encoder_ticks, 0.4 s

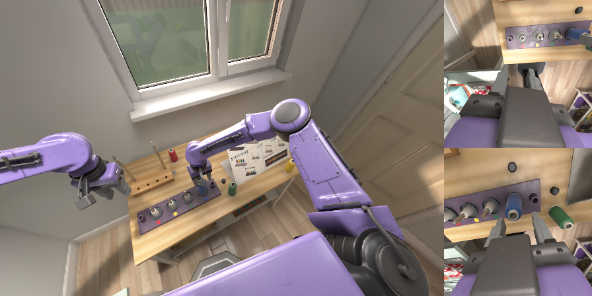R joints 105 13 50 91 -55 -64 75, 486 -42 144, 0 0 -100, 16 -99 0, 58. L joints 155 42 27 123 -35 -74 62, 420 228 330, 0 0 -100, -9 -100 0, 40. Torso joints 830. Base. Camera 124 -23 782, 62 -21 -76, -31 -95 0
3242,2191,2616,3081,1419,1322,2906,58,3809,2526,2350,3443,1652,1207,2749,40,830,0,0,2048

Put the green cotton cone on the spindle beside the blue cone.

3324,2323,2572,3230,1384,1335,2921,62,3808,2527,2349,3443,1650,1207,2748,40,830,0,0,2048
